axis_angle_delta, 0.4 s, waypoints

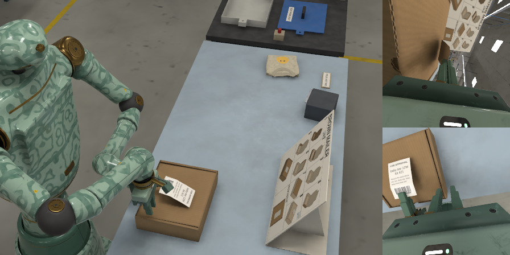R 469 -68 151, 8 5 -100, 6 -100 -4, 20. L 462 65 116, 98 7 -21, 21 2 98, 0. Base. Camera 924 -977 1366, -25 71 -66, 95 32 -1

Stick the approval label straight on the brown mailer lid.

right position: 2.7 3.6 -1.2; rotation: -0.97 -0.22 0.06 0.7; gripper: 2.6
left position: -0.1 0.0 -1.0; rotation: -0.39 0.68 -0.62 0.1; gripper: 0.0
base: 0.0 0.0 0.0
